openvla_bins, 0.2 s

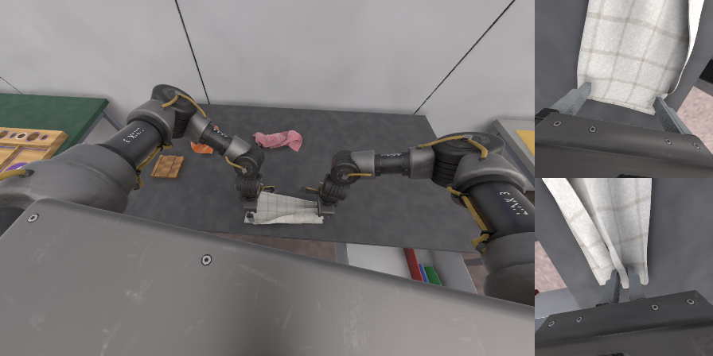R 211 134 739, 0 51 86, 7 -86 51, 15. L -59 118 748, 0 50 86, -7 86 -50, 109. Base. Head 12 60. Camera 1522, 0 -50 -87

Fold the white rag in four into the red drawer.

128 128 128 125 128 128 27 128 128 128 128 128 128 254 128 128 128 128 128
